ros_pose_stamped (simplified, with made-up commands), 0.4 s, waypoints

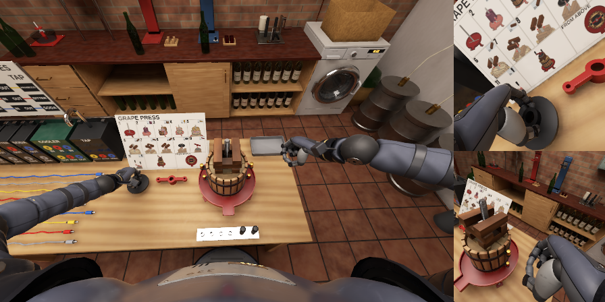R 439 -197 323, -10 38 -92, 97 26 0, 0, tips 18 39 106, 20 51 107, 6 44 68, -10 41 61, -21 40 55. L 488 446 41, 0 -1 -100, -100 -4 0, 31, tips 15 -23 124, 24 -68 126, 5 -70 125, -10 -41 57, -22 -41 52. Base. Head 0 55. Camera 125 2 831, 57 0 -82, 0 -100 0
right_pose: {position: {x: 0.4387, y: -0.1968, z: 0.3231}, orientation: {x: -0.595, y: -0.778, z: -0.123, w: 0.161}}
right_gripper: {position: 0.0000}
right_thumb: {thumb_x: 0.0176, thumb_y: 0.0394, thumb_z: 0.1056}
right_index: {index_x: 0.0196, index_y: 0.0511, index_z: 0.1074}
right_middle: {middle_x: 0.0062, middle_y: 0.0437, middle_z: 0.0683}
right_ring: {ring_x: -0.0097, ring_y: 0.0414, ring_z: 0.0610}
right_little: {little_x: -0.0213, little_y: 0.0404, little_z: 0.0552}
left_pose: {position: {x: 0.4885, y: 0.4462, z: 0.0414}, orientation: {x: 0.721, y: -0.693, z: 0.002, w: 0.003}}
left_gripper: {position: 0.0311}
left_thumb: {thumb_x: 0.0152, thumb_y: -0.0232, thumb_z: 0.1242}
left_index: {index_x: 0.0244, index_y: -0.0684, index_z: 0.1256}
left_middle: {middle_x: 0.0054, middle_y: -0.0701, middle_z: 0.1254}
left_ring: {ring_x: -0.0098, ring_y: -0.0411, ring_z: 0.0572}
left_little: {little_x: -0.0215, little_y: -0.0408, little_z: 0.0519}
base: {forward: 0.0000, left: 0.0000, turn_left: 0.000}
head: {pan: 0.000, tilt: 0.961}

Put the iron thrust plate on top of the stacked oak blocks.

right_pose: {position: {x: 0.4375, y: -0.1992, z: 0.3234}, orientation: {x: -0.595, y: -0.778, z: -0.124, w: 0.160}}
right_gripper: {position: 0.0004}
right_thumb: {thumb_x: 0.0175, thumb_y: 0.0406, thumb_z: 0.1051}
right_index: {index_x: 0.0195, index_y: 0.0494, index_z: 0.1067}
right_middle: {middle_x: 0.0062, middle_y: 0.0438, middle_z: 0.0683}
right_ring: {ring_x: -0.0098, ring_y: 0.0416, ring_z: 0.0614}
right_little: {little_x: -0.0210, little_y: 0.0404, little_z: 0.0553}
left_pose: {position: {x: 0.4685, y: 0.3962, z: 0.1214}, orientation: {x: 0.719, y: -0.695, z: 0.003, w: 0.003}}
left_gripper: {position: 0.0167}
left_thumb: {thumb_x: 0.0178, thumb_y: -0.0530, thumb_z: 0.1142}
left_index: {index_x: 0.0221, index_y: -0.0529, index_z: 0.1212}
left_middle: {middle_x: 0.0052, middle_y: -0.0552, middle_z: 0.1199}
left_ring: {ring_x: -0.0099, ring_y: -0.0414, ring_z: 0.0566}
left_little: {little_x: -0.0212, little_y: -0.0410, little_z: 0.0518}
base: {forward: 0.0000, left: 0.0000, turn_left: -0.001}
head: {pan: -0.007, tilt: 0.959}
